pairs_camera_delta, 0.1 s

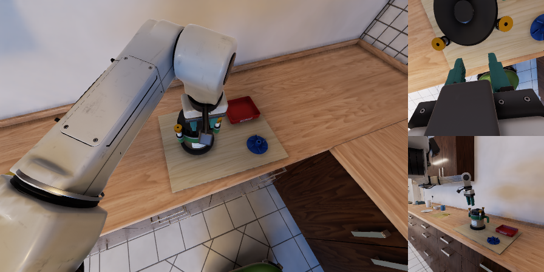R -4 -36 434, -4 33 94, 98 -17 10, 42. Base. Head -14 59. Camera 601, 0 -52 -86

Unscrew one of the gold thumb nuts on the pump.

position x=-8 y=+0 z=+4 rotation rx=-1.5 ry=+8.8 rz=+14.5 | base forward=+0 left=+0 turn_left=+0.0 | head pan=+0.1 tilt=+0.0
